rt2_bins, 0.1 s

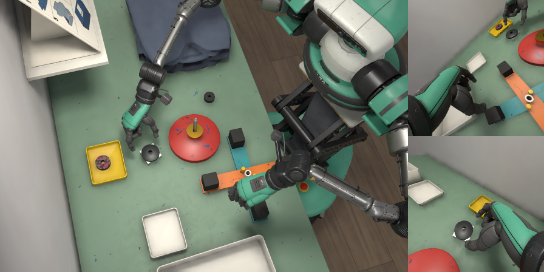R 670 -162 70, -2 42 -91, 100 4 0, 46, tips 15 6 125, 15 88 126, 6 44 74, -10 40 66, -21 39 59. L 523 166 153, 0 1 -100, -95 31 1, 40, tips 15 -9 124, 15 -85 125, 6 -43 74, -10 -40 66, -22 -38 59. Camera 879 400 1369, -26 -33 -91, -84 54 5

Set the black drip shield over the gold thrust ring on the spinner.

0 128 132 125 128 128 128 133 128 128 128 128 128 128 128 128 128 128 128 128 128 128 128 128 128 128 128 128 128 150 128 128 128 128 128 128 128 128 128 128 128 128 128 128 128
